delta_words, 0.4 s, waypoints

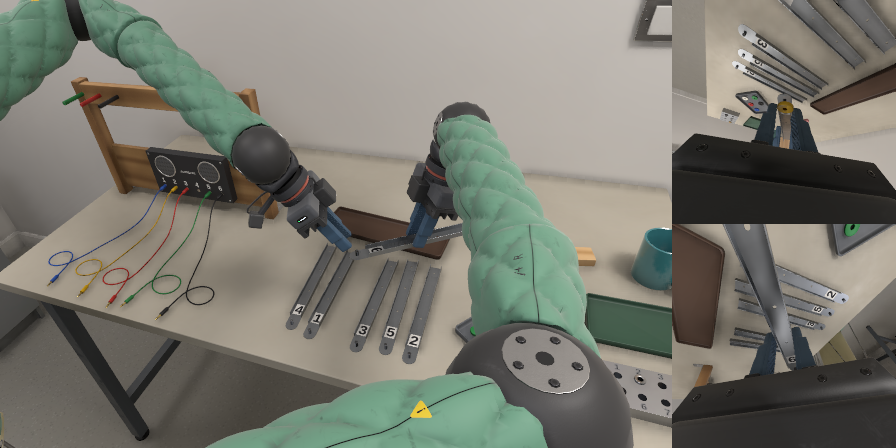R 106 532 644, -33 94 -8, 24 0 -97, 23. L -27 506 617, 54 84 0, -1 0 100, 21. Camera 679, -5 61 79, 100 8 0

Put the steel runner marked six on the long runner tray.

R right 1 tipaway 0 close 23 L right 4 down 1 tipaway 0 close 5
